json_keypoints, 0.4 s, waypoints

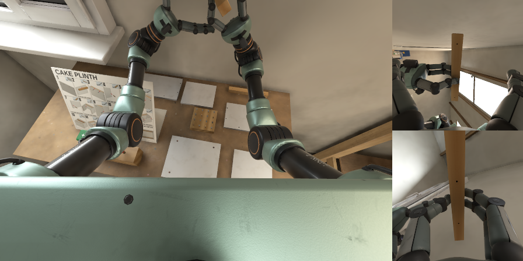R 605 -52 519, 3 58 81, 14 -81 57, 17, tips 0 -18 145, 12 17 146, -12 16 146. L 656 3 488, 14 -81 56, 4 57 82, 126, tips 0 97 131, 12 -101 130, -12 -101 130. Base. Camera 116 1 744, 42 0 -91, 1 -100 0
{"right": {"points": [601.3, -121.7, 421.0, 602.4, -37.0, 508.0, 607.4, -67.1, 529.3], "thumb": [0.0, -17.8, 144.7], "index": [11.5, 16.6, 146.2], "middle": [-11.5, 16.3, 146.2]}, "left": {"points": [639.4, 100.6, 420.2, 658.5, 44.7, 547.7, 653.2, -39.0, 428.0], "thumb": [0.0, 96.6, 130.8], "index": [11.5, -101.2, 129.6], "middle": [-11.5, -101.1, 129.6]}, "base": [0.0, 0.0, 0.000]}

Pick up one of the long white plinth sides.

{"right": {"points": [601.3, -121.5, 421.2, 603.3, -42.8, 512.5, 606.3, -60.9, 525.3], "thumb": [0.0, 16.4, 124.4], "index": [11.5, -12.3, 132.1], "middle": [-11.5, -11.7, 132.2]}, "left": {"points": [639.1, 101.3, 420.8, 659.0, 44.6, 547.8, 652.6, -38.4, 427.8], "thumb": [0.0, 101.5, 125.5], "index": [11.5, -102.4, 128.5], "middle": [-11.5, -102.4, 128.6]}, "base": [-0.1, -0.1, -0.007]}
